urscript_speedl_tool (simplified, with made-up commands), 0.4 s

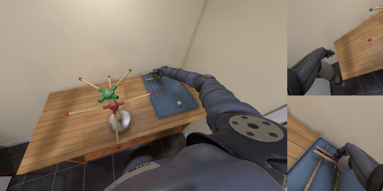R 104 615 707, -5 99 15, -26 -16 95, 6, tips 13 34 126, 21 55 124, 4 55 123, -10 40 66, -22 39 60. L -519 273 48, 0 100 0, 42 0 -91, 96, tips 15 12 123, 21 -106 124, 4 -106 125, -13 -107 122, -28 -104 102. Base. Camera 667, 0 78 62, 100 0 0

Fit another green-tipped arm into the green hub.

right: speedl(in_tool([0.001, 0.000, -0.009, -0.01, -0.01, -0.03]), a=5)
right: rq_move(255)
right: set_thumb([0.002, 0.020, -0.006])
right: set_index([0.000, 0.000, 0.000])
right: set_middle([0.000, 0.000, 0.000])
right: set_ring([0.000, 0.000, 0.000])
right: set_little([0.000, 0.000, 0.000])
left: speedl(in_tool([0.000, 0.000, 0.000, 0.00, 0.00, 0.00]), a=5)
left: rq_move(0)
left: set_thumb([0.000, 0.000, 0.000])
left: set_index([0.000, 0.000, 0.000])
left: set_middle([0.000, 0.000, 0.000])
left: set_ring([0.000, 0.000, 0.000])
left: set_little([0.000, 0.000, 0.000])
set_base([0.000, 0.000, 0.000])
